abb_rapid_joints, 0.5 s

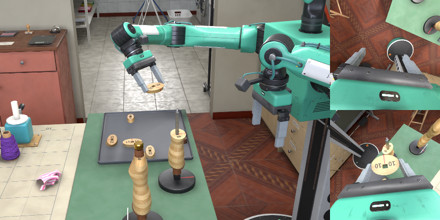R joints 90 29 -76 77 126 -94 -73, 614 -70 1181, -38 52 -77, 80 60 1, 79. L joints 150 75 -127 117 112 -103 40, 431 417 1227, 0 0 -100, 0 -100 0, 110. Torso joints 692. Base. Camera 906 1199 1714, -23 -87 -44, -97 26 -1
T_ROB_R: MoveAbsJ [89.7,29.2,-75.6,76.8,125.5,-93.7,-73.5], vmax, fine, tool0;
T_ROB_R: g_MoveTo 78.7;
T_ROB_L: MoveAbsJ [150.0,75.2,-127.2,117.5,111.9,-102.7,40.0], vmax, fine, tool0;
T_ROB_L: g_MoveTo 110.0;
Set_torso [691.9];
Set_base [0.0,0.0,0.0];

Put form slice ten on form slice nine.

T_ROB_R: MoveAbsJ [89.8,14.9,-76.8,69.4,125.8,-107.1,-91.9], vmax, fine, tool0;
T_ROB_R: g_MoveTo 61.7;
T_ROB_L: MoveAbsJ [150.1,75.0,-127.0,117.4,112.2,-102.9,40.1], vmax, fine, tool0;
Set_torso [690.1];
Set_base [-0.1,0.0,0.0];
